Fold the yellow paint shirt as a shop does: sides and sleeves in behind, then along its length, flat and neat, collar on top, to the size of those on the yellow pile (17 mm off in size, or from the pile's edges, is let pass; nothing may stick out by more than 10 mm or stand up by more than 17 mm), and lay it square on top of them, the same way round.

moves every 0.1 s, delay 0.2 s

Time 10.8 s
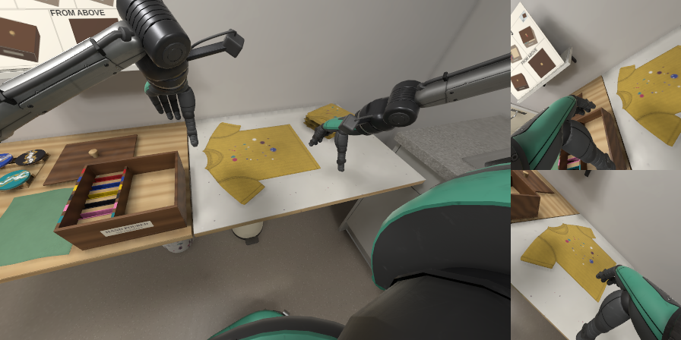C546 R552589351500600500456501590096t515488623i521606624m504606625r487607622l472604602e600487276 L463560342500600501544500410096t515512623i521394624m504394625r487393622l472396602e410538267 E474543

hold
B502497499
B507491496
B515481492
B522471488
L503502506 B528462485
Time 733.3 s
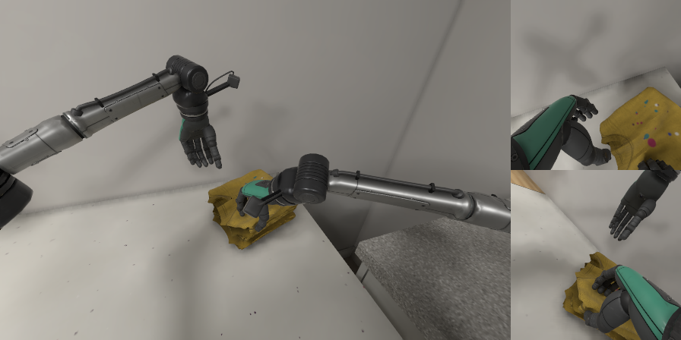C532 R497590334489599505438490578041t515518624i521575625m504575625r488576622l473578609e597545282 L471564362529593477550465421068t514495625i521411626m504411625r487411621l472409609e418533288 E498522

R497500504
R497500504
R497500504
R496500504
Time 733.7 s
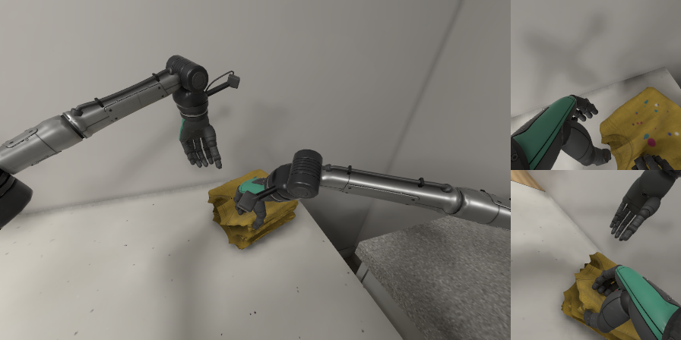C532 R496590336490599505438490578041t515518624i521575625m504575625r488576622l473578609e595545283 L471564362529593477550464421068t514495625i521411626m504411625r487411621l472409609e418533288 E498522

R496500504
hold
hold
hold
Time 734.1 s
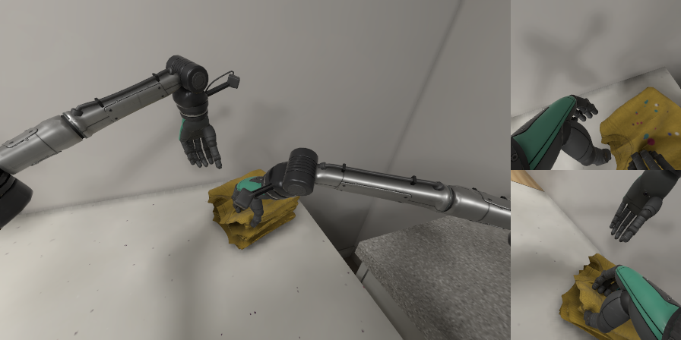C532 R494590337490599505438490578041t515518624i521575625m504575625r488576622l473578609e593545284 L471564362529593477550464421068t514495625i521411626m504411625r487411621l472409609e418533288 E498522

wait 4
R500499500500500501500t500499500i500501500m500501500r500501500l500501500
R501498500504500504500
R501497499509501508500t500498500i500502500m500502500r500502500l500502500
R502497498512501510500m500502500
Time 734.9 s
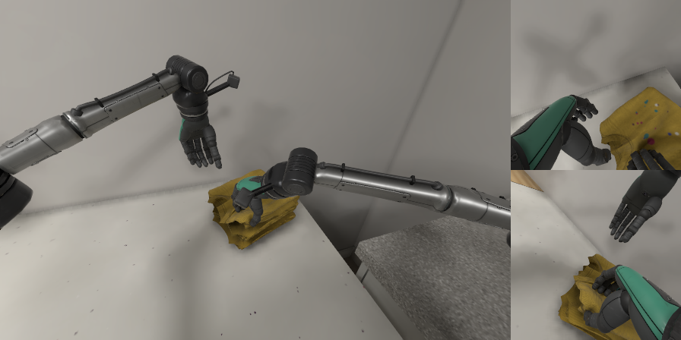C532 R494590337488599506438488578042t515518624i521576625m504575625r488576622l473578609e594546284 L471564362529593477550464421068t514495625i521411626m504411625r487411621l472409609e418533288 E498522

R502497497513500511500t500498500i500502500m500502500r500502500l500502500
R502498497513500511500t500498500i500503500m500503500r500503500l500502500
R502498497513500510500t500498500i500502500m500502500r500502500e514514485
R501497498512500509500t500497500i500503500m500503500r500503500l500503500
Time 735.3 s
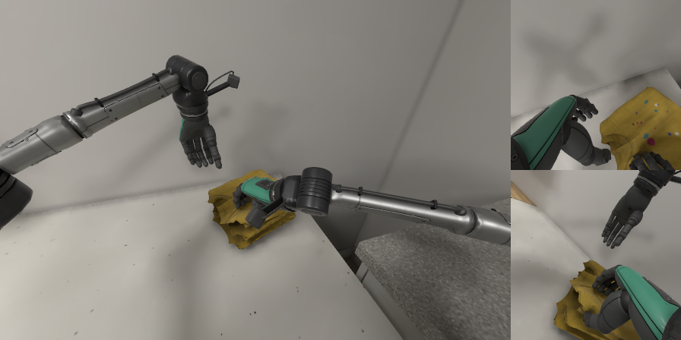C532 R494588337474594524443465574047t515516624i521578625m504578625r488579622l473581609e601551278 L471564362529593477550464421068t514495625i521411626m504411625r487411621l472409609e418533288 E498522

R500497499511500508500
R499498501507500506500
R498500502504500503500
R497499504
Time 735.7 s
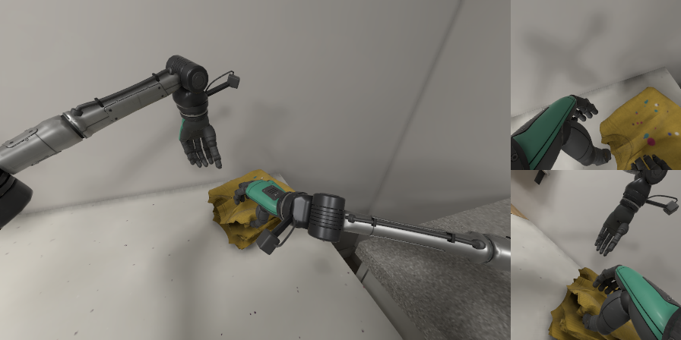C532 R494587337464586537447449568053t515513624i521581625m504581625r488581622l473584609e604557273 L471564362529593477550464421068t514495625i521411626m504411625r487411621l472409609e418533288 E498522

R496499504
R497499504
R497500504
hold
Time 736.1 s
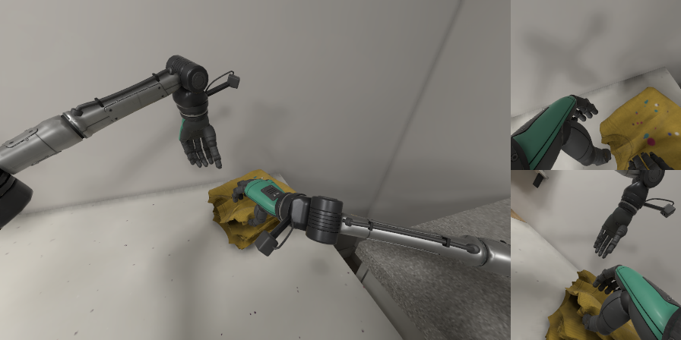C532 R493587339464585538448447567053t515513624i521581625m504581625r488581622l473584609e603557274 L471564362529593477550464421068t514495625i521411626m504411625r487411621l472409609e418533288 E498522

R499499501
hold
hold
R500498499501499501500
R501497498502499502500
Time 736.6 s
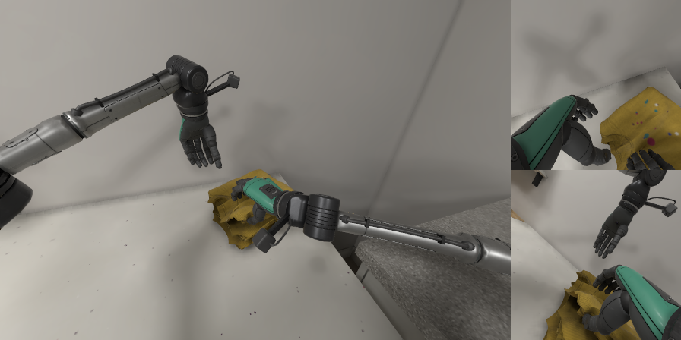C532 R492587340464585538448447567053t515513624i521581625m504581625r488581622l473584609e603557275 L471564362529593477550464421068t514495625i521411626m504411625r487411621l472409609e418533288 E498522

R503497497503499503500
R504496495504500503500
R505496493504500503500
R506497491504500503500
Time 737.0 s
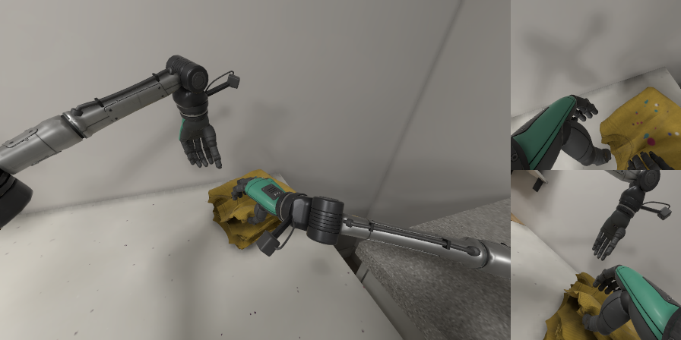C532 R493585338460581542449442564053t515513624i521581625m504581625r488581622l473584609e604559272 L471564362529593477550464421068t514495625i521411626m504411625r487411621l472409609e418533288 E498522

R508499490504500503500
R509498490504500503500
R510498489504500503500
R509498488503500503500
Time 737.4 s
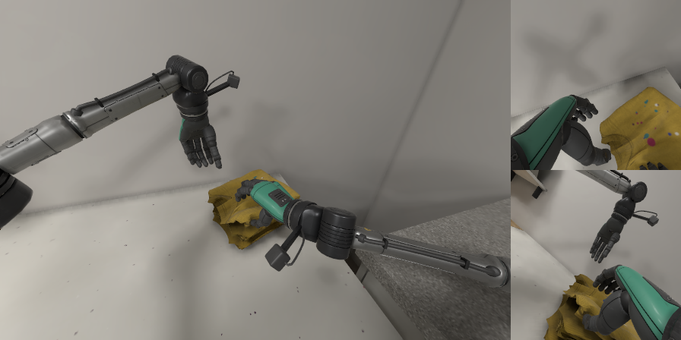C532 R496584335457578546452437561053t515513624i521581625m504581625r488581622l473584609e608561267 L471564362529593477550464421068t514495625i521411626m504411625r487411621l472409609e418533288 E498522

R509497487503500503500
R510495488
R510495490
R510495492
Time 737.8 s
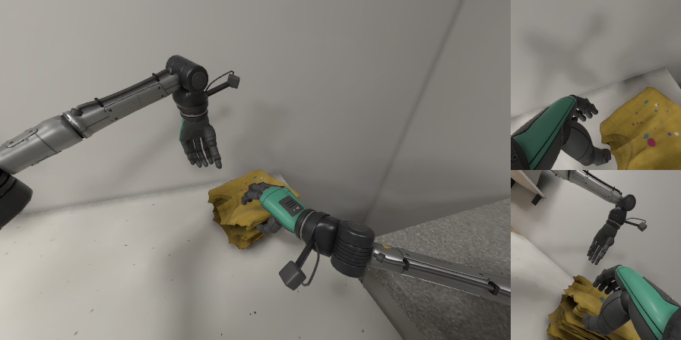C532 R500583330454574549454433558053t515513624i521581625m504581625r488581622l473584609e612562261 L471564362529593477550464421068t514495625i521411626m504411625r487411621l472409609e418533288 E498522

R512494492499500499500
R513493491498500499500
R513493492498500499500
R511495493
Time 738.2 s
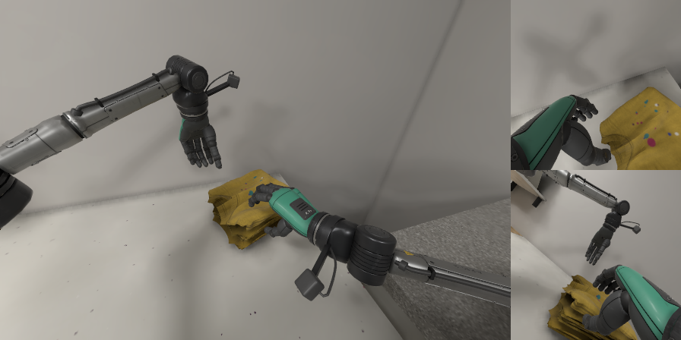C532 R505580326455575548453434559053t515513624i521581625m504581625r488581622l473584609e616558256 L471564362529593477550464421068t514495625i521411626m504411625r487411621l472409609e418533288 E498522

R506497495
hold
R500499500
hold
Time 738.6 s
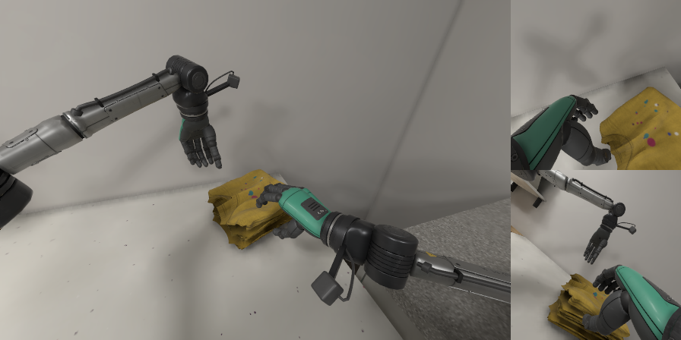C532 R507579325455576547453435560053t515513624i521581625m504581625r488581622l473584609e619556253 L471564362529593477550464421068t514495625i521411626m504411625r487411621l472409609e418533288 E498522

R501499500500500499500
R503499500 L501499498501500501500
R505499500499500499500 L501499496502501501500
R507498500 L501499495503502502500
R508497500499500499500 L501500494504502503500
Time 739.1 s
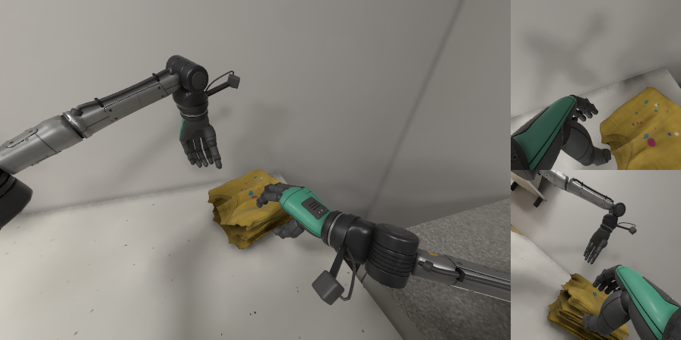C532 R508579325456576547453435560053t515513624i521581625m504581625r488581622l473584609e619555252 L472564362528593477550466420068t514495625i521411626m504411625r487411621l472409609e418533288 E498522

R509497500499500499500 L502500493505502503500
R510497499499500499500 L503499493505502503500e492497496
R511497499499501499500 L503499492505502503500
R512497500499501498500 L503499492506502503500
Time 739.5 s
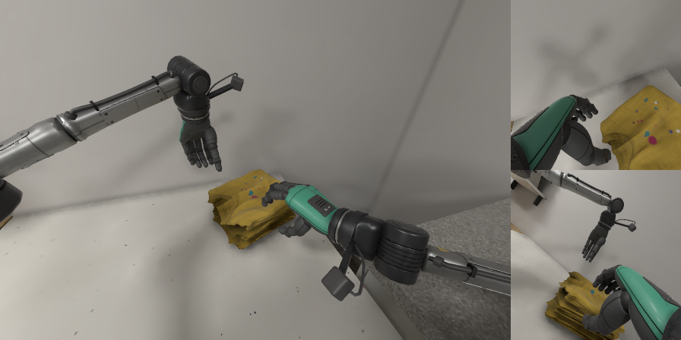C532 R512578325457578546452437561053t515513624i521581625m504581625r488581622l473584609e621552250 L472564360524595482549472417068t514495625i521411626m504411625r487411621l472409609e415533287 E498522

R512496500 L502500492506502504500
R512496500499500499500 L502500492505502504500
R511497500499500498500 L502499492505503504500
R511497500 L502500492505502503500
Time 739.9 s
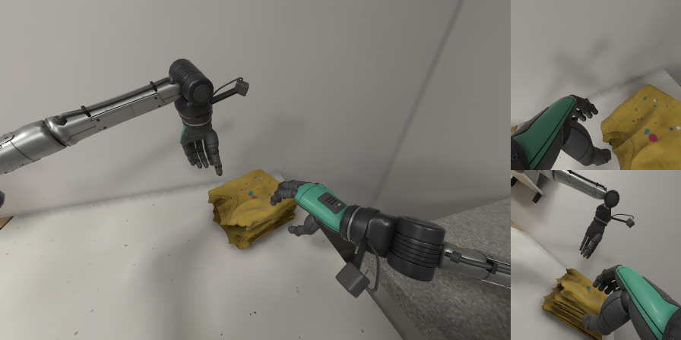C532 R517577325459579546451439562053t515513624i521581625m504581625r488581622l473584609e623549246 L473564357519598490547482414068t514495625i521411626m504411625r487411621l472409609e412532285 E498522

R510496500499500499500 L502500493505502503500
R509497500499500499500 L502500494504502503500
R508498500499501499500 L502499495504502502500
R507498500499501499500 L501499495503501502500
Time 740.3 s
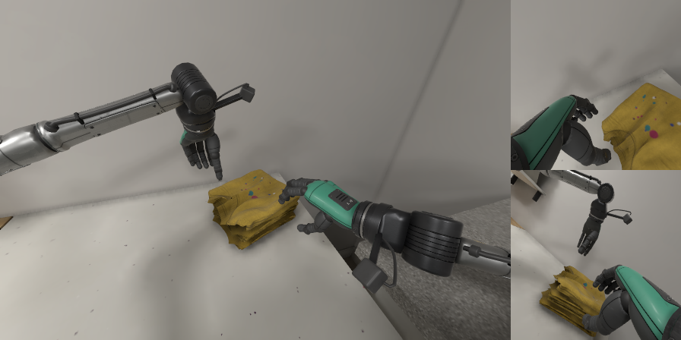C532 R522576325460580544450441563053t515513624i521581625m504581625r488581622l473584609e624546243 L474564354513599497545491411068t514495625i521411626m504411625r487411621l472409609e410533284 E498522

R504499500
hold
hold
L501500500
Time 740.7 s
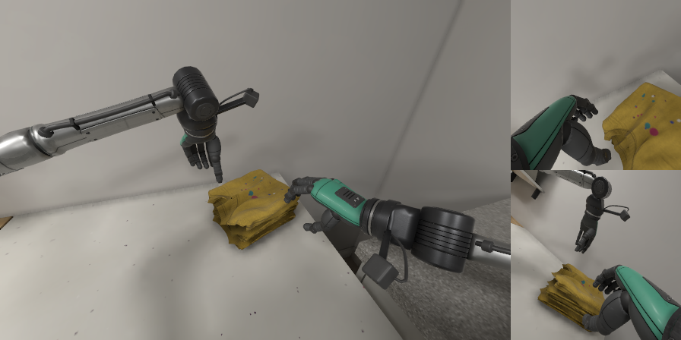C532 R523575325461581544450442564053t515513624i521581625m504581625r488581622l473584609e625545241 L474564353512599500544495411068t514495625i521411626m504411625r487411621l472409609e409532284 E498522

Rt500501500r500498500l500498500
R498500501t500506500i500497500m500499500
R497500503501500500500t500503500i500498500m500498500r500498500l500499500
R496500505501500501500t500503500m500499500r500498500l500498500
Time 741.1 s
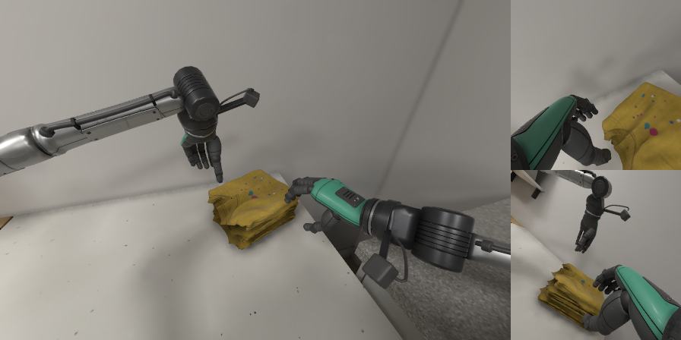C532 R523575325461581544450442564051t515514624i521580625m504581625r488580622l473582609e625545242 L474564353512599500544494411068t514495625i521411626m504411625r487411621l472409609e409532284 E498522

R496501506501499501500t501507500i500496500m500497500r500497500l500497500
R495502506502499501500t500499500i500499500m500499500
R495503507502500502500t500503500i500497500m500498500r500497500l500497500
R494503507502500502500t500499500i500498500m500498500l500499500e496505509
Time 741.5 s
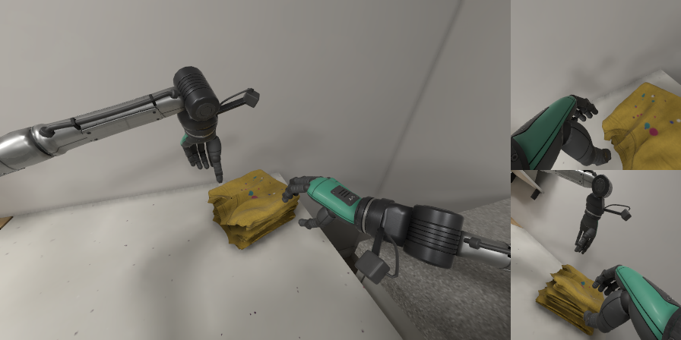C532 R522576328460580545450440562043t515519624i521577625m504578625r488577622l473579609e624547244 L474564353512599500544494411068t514495625i521411626m504411625r487411621l472409609e409532284 E498522

R493504508502500501500t500502500i500499500m500499500r500497500l500497500e497503510
R493504509502500501500t500507499i500497500m500498500e496506510
R493505509502500502500t500503500i500496500m500495500r500497500l500497500e495509509
R493506508i500498500m500499500
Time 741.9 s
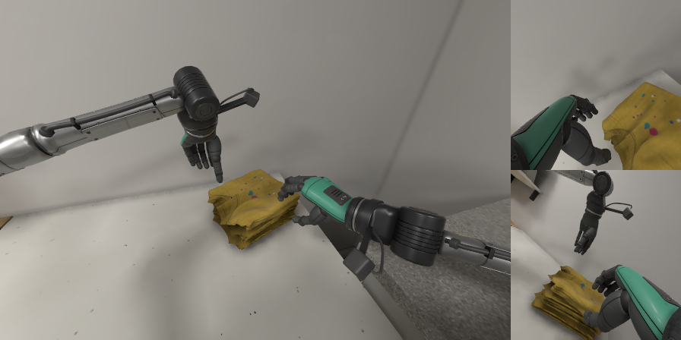C532 R519577331459578547451437561039t515521624i521575625m504577625r488574622l473576609e622549248 L474564353512599500544494411068t514495625i521411626m504411625r487411621l472409609e409532284 E498522

R493506508t500505499i500496499m500498499r500498500l500497500
R493506509t500499500i500499500m500499500l500498500
R494507509t500502500i500498500r500499500
R494507507t500498501i500500501
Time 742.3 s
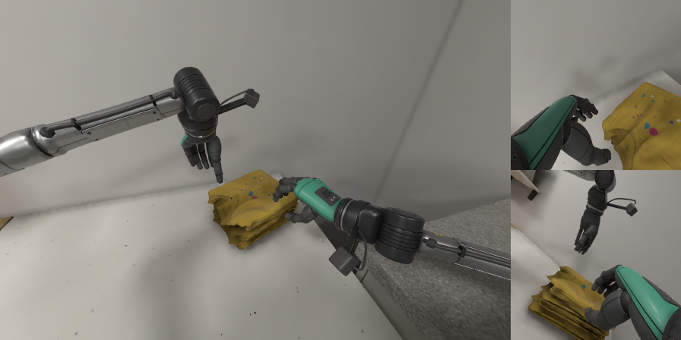C532 R516580335457577548452436560032t515525624i521571625m504573625r488572622l472573609e620552252 L474564353512599500544494411068t514495625i521411626m504411625r487411621l472409609e409533284 E498522

R494507506t500501500
R495506506t500505499i500497499m500498499
R496505505t500499500i500500499m500498500
R498503503i500501500
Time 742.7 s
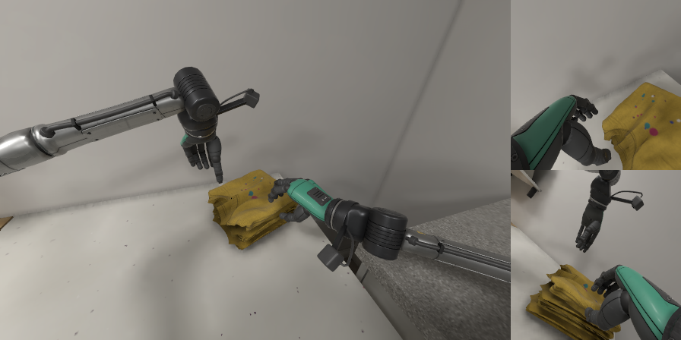C532 R513584338457577548452436560028t515527624i521569625m504572625r488571622l472573609e618555255 L474564353512599500544494411068t514495625i521411626m504411625r487411621l472409609e409533284 E498522

hold
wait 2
R500501499
R500503499
R500505499501501501500
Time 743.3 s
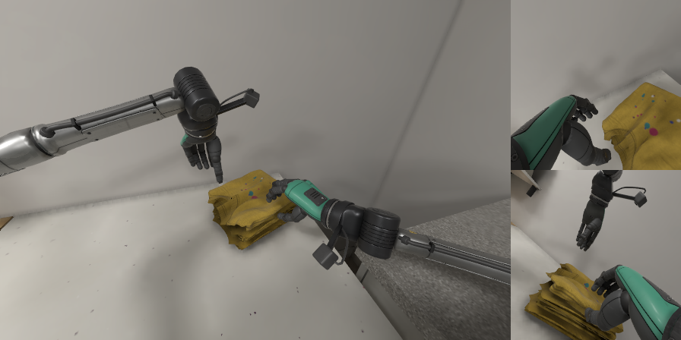C532 R513584338457577548452436560032t515523624i521571625m504571625r488571622l472573609e617556256 L474564353512599500544494411068t514495625i521411626m504411625r487411621l472409609e409533284 E498522

R500506500
R500506500
R500505501
R499506500
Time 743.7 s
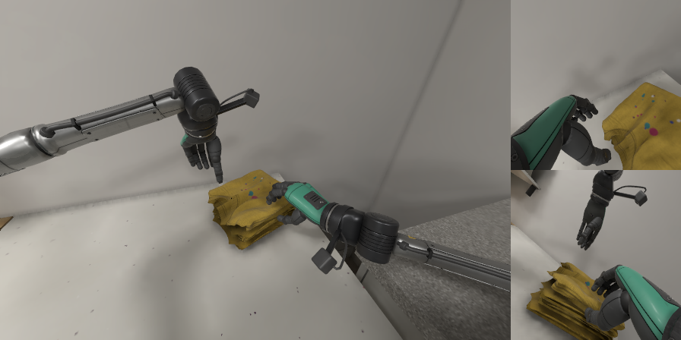C532 R513586338457576549453435560032t515523624i521571625m504571625r488571622l472573609e617558255 L474564353512599500544494411068t514495625i521411626m504411625r487411621l472409609e409533284 E498522

R499506500
R499506501
R500506501
R500505501
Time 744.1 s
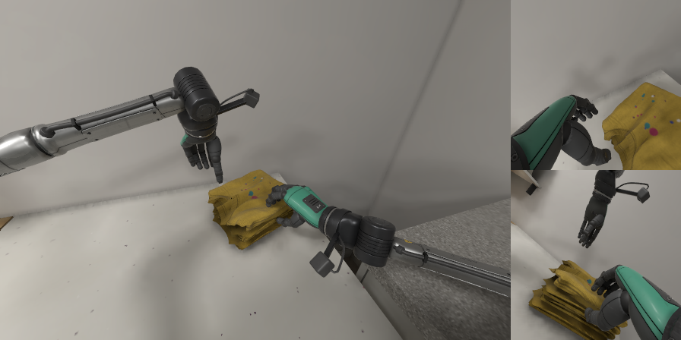C532 R513589339457576549453435560032t515523624i521571625m504571625r488571622l472573609e616560255 L474564353512599500544494411068t514495625i521411626m504411625r487411621l472409609e409533284 E498522

R500505500
R499505500
R500505500
R500505500
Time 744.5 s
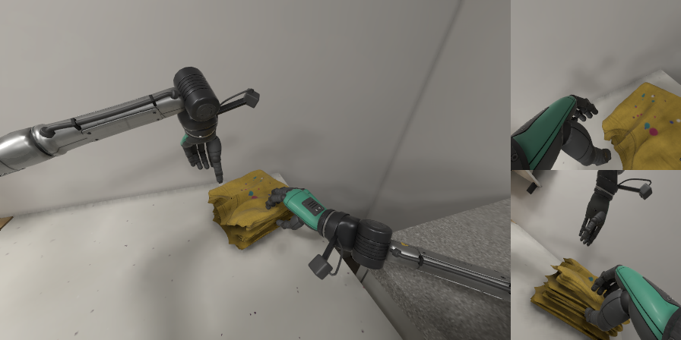C532 R513592339457576549453435560032t515523624i521571625m504571625r488571622l472573609e616562255 L474564353512599500544494411068t514495625i521411626m504411625r487411621l472409609e409533284 E498522

R500504499
R500503499
R500503500
R500503500
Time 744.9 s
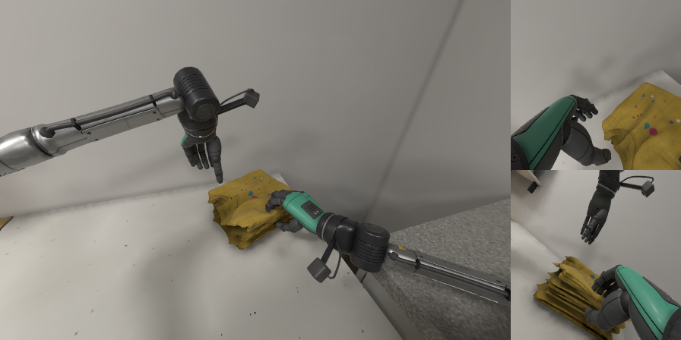C532 R513593339457576549453435560032t515523624i521571625m504571625r488571622l472573609e616563255 L474564353512599500544494411068t514495625i521411626m504411625r487411621l472409609e409533284 E498522

R500503500
Ri500499500
R500503500m500499500
hold
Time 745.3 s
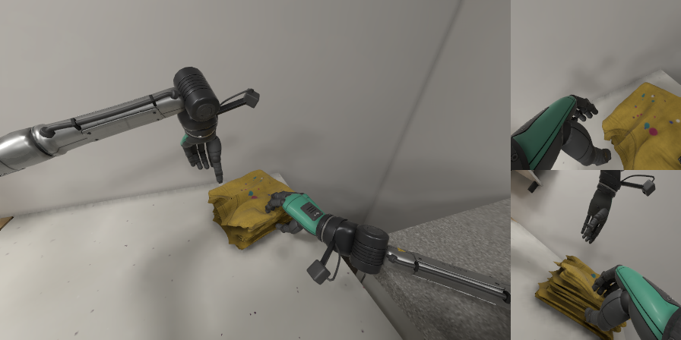C532 R513594339457576549453435560032t515523624i521571625m504571625r488571622l472573609e615563255 L474564353512599500544494411068t514495625i521411626m504411625r487411621l472409609e409533284 E498522

R500500500
R500499500r500499499
hold
hold
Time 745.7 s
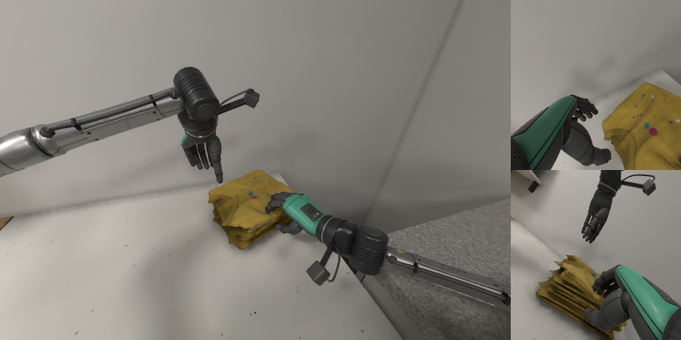C532 R513594339457576549453435560032t515523624i521571625m504571625r488572622l472573609e615563255 L474564353512599500544494411068t514495625i521411626m504411625r487411621l472409609e409533284 E498522

Rr500499500
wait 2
Ri501499500
R501500500499500499500m499499500
hold
R501500499
R502501498r499499501
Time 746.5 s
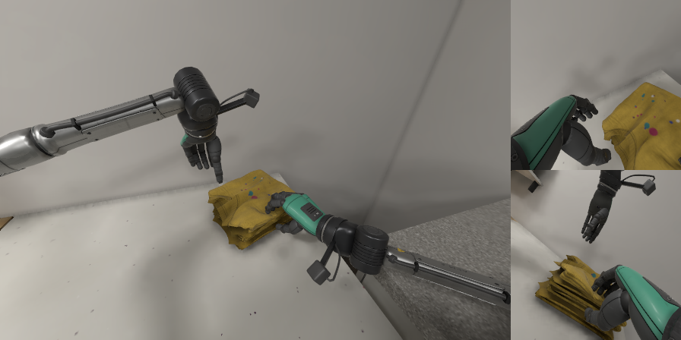C532 R513594339458577549453436560032t515523624i522570626m503571625r488571621l472573609e616563255 L474564353512599500544494411068t514495625i521411626m504411625r487411621l472409609e409533284 E498522

R502501498i499499499
Rm501499500
R501500499499500500500m501498500
Ri500499500r501500499
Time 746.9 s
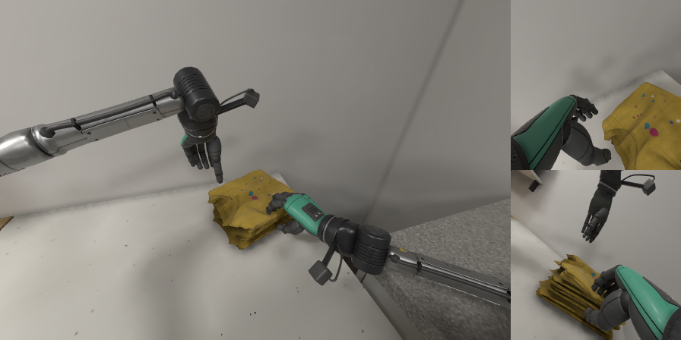C532 R514594338458577549453436560032t515523624i521570625m503571625r487571622l472573609e616562254 L474564353512599500544494411068t514495625i521411626m504411625r487411621l472409609e409533284 E498522

hold
hold
hold
R500501499
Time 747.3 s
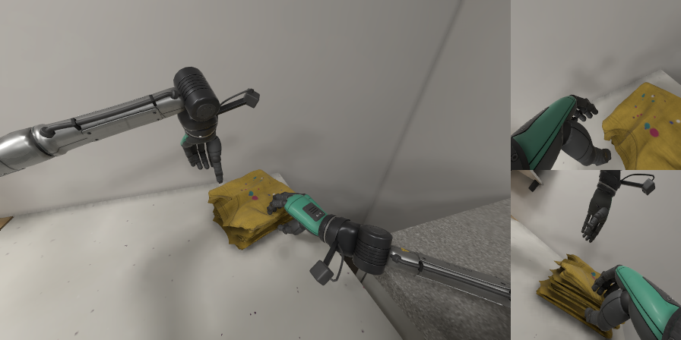C532 R514594338458577548453436561032t515523624i521570625m504571626r488571621l472573609e616562254 L474564353512599500544494411068t514495625i521411626m504411625r487411621l472409609e409533284 E498522

R500500498r500499500
R501500497500499500500m500498499
R501500497
R502501497i500499501m500498499
R502500497
R501500497
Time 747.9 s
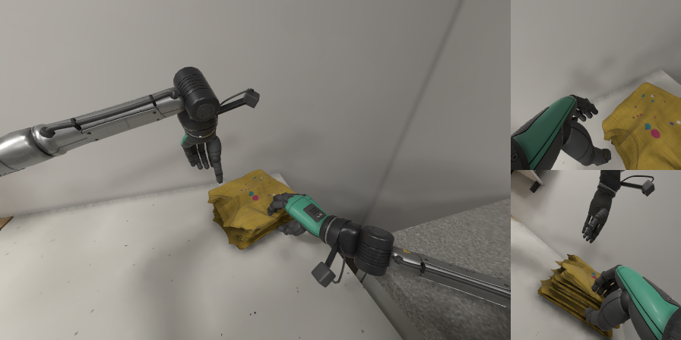C532 R514594337457577548452436560032t515523624i521570625m504570625r488571621l472573609e617562253 L474564353512599500544494411068t514495625i521411626m504411625r487411621l472409609e409533284 E498522

hold
hold
Ri500499499
hold
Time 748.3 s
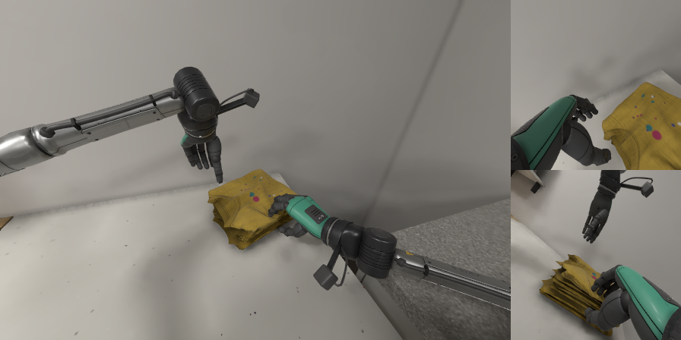C532 R514594336457577548452436560032t515523624i521570625m504570625r488571621l472573609e617562253 L474564353512599500544494411068t514495625i521411626m504411625r487411621l472409609e409533284 E498522

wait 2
R501500500 L500500500t501502500i500499500m500499500r500499500l500499500
R501498500501501500500 L500501503499499500500t501503500i500498500m500498500r500498500l500498499
R501495500 L501502506499499499500t500502500
R501491500 L501503508498499499500
R501489500i500501500 L501503509498498499500
R500487500i500501500m500501500r500501500 L502503510497498499500
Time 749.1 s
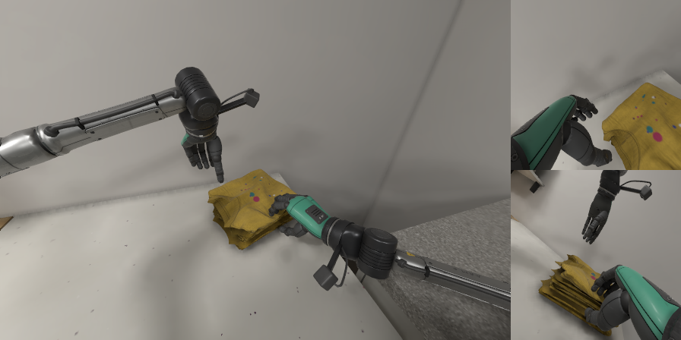C532 R515593336458576549453436560031t515523624i521570625m504569625r488571621l472573609e617561253 L474565355512599498545493411072t515497625i521410626m504410625r487409621l473410609e410533285 E498522

R500486500t500499500i500502500m500503500r500502500l500501500 L502504511497498498500
R500490500 L503505512497498498500
R500494499t500497500i500502500m500503500r500503500l500503500 L503506512497497498500
R500496499i500502500r500502500 L504505512497497499500
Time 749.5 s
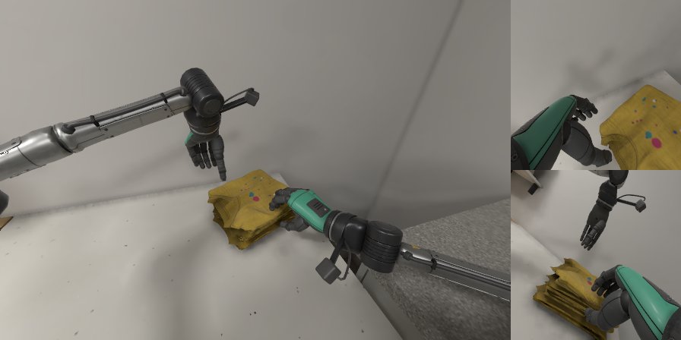C532 R515588337458576549453436560033t515523624i521571625m504571625r488572621l472573609e618558253 L475566359515599494547488413072t515497625i521410626m504409625r487409621l473410609e415534287 E498522

R501496499t500497500i500503500m500503500r500503500l500503500 L504506512497497499500
R500496499 L505506512497497498500
R500496499t500497500i500503500m500503500r500502500l500502500 L506507512497497498500
R500495500r500502500l500502500 L506507511496497498500
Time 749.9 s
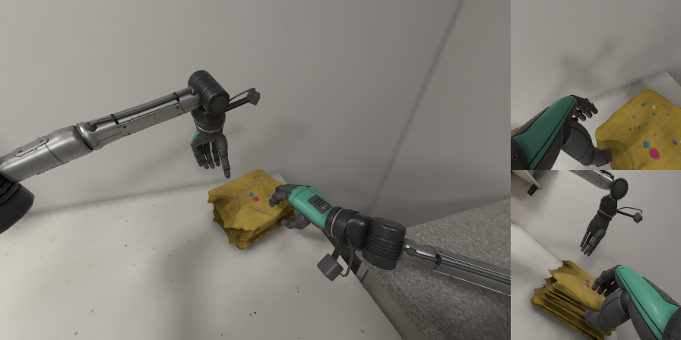C532 R515587336458576549453436560039t515520624i521574625m504574625r488575622l472577609e618557253 L477569364517598490551483416072t515497625i521410626m504409625r487409621l473410609e420534289 E498522

R501496500t500497500i500502500m500502500r500502500l500503500 L507507510496497498500
R500496500500500501500i500502500m500502500r500502500 L507507510497497498500
R500496499t500497500i500502500m500503500r500503500l500503500 L508507510497497498500
R499496500499500500500i500502500 L507507510497497498500
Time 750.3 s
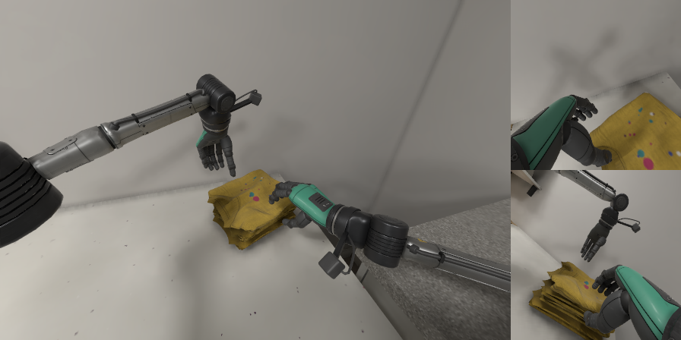C532 R515585336458576549453435560045t515517624i521577625m504577625r488577622l472580609e619557253 L480572369521597485554476419072t515497625i521410626m504409625r487409621l473410609e428535291 E498522

R499496500i500502500r500502500 L507506509497497498500
R498497501499499499500 L507506508497498499500
R497497501499499499500 L507506507497498499500
R497497501498499500500 L507505506498498499500
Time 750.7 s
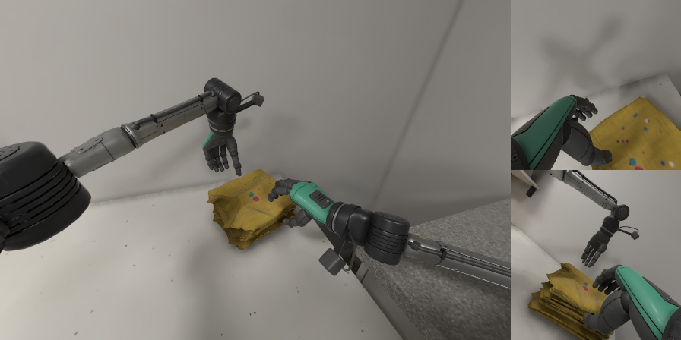C532 R515583336458577548452436561050t515515624i521579625m504579625r488580621l472582610e619556253 L483575372524595481556470423072t515497625i521410626m504409625r487409621l473410609e436536293 E498522

R497498501 L507505506498498499500
R497498501499500500500 L506505505498498499500
R497499501 L505504503498498499500
hold
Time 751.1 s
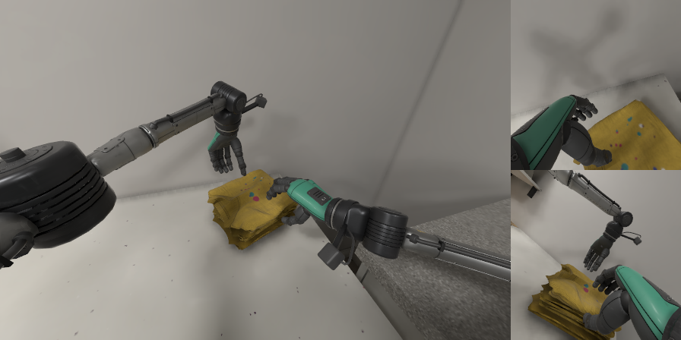C532 R514583337457578546452437561050t515515624i521580625m504579625r488580621l472582610e618555255 L486577374526594478558467425072t515497625i521410626m504409625r487409621l473410609e444536293 E498522

L501500500
hold
hold
L500501500
L500503501
